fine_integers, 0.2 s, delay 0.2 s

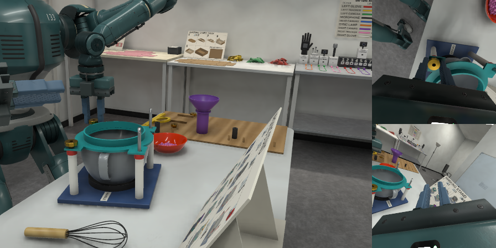R 568 -218 308, 24 97 -1, 69 -16 71, 20. L 317 53 151, 0 2 -100, 87 50 1, 28. Base. Camera 1096 -540 439, -58 76 -29, 79 62 4
56793,-21757,30790,-9851,-17402,-19070,1972,31736,5337,15111,-15615,-27082,-310,2836,0,0,0

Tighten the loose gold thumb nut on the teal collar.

56840,-21765,30733,-9860,-17394,-19063,1972,31961,4908,15100,-26145,-17390,-131,0,-1,-8,-1
